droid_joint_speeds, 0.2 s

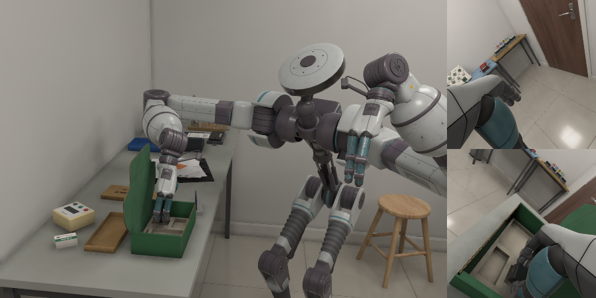R joints 135 70 -102 126 -112 60 -150, 661 -260 56, 1 -16 -99, 86 51 -7, 33, tips 22 31 153, 30 84 154, 6 84 154. L joints 115 61 -32 115 70 -115 46, 648 381 378, 1 1 -100, -98 -18 -1, 119, tips 22 14 152, 30 -130 154, 6 -130 154. Torso joints 285. Base. Camera 1689 724 764, -77 -56 -32, -59 80 3

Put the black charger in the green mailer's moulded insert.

[-0.05, 0.01, -0.01, 0.01, -0.08, -0.06, 0.00, 0.84, 0.000, 0.000, 0.000, 0.000, 0.000, 0.000, 0.000, 0.000, 0.000, 0.00, 0.00, 0.00, 0.00, 0.00, 0.00, 0.00, 0.00, 0.000, 0.000, 0.000, 0.000, 0.000, 0.000, 0.000, 0.000, 0.000, 0.000, 0.000, 0.000, 0.00]
